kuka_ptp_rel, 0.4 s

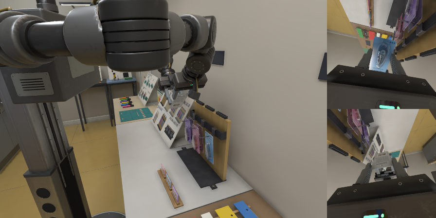R joints 88 30 -86 94 -58 26 55, 523 -52 356, -19 67 -72, -96 -27 0, 57. L joints 83 32 -91 114 -42 -12 91, 504 9 313, 19 -68 -71, 96 27 0, 51. Torso joints 937. Base. Camera 448 -710 543, 0 94 -34, 100 -2 -5

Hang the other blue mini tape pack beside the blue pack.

R: PTP_REL {A1 0.34, A2 -0.18, A3 -0.36, A4 -0.30, A5 -0.33, A6 0.40, A7 -0.85}
R: GRIP(52.8)
L: PTP_REL {A1 3.26, A2 2.69, A3 -0.52, A4 3.75, A5 -0.96, A6 2.77, A7 1.61}
SET_torso({t1 0.9})
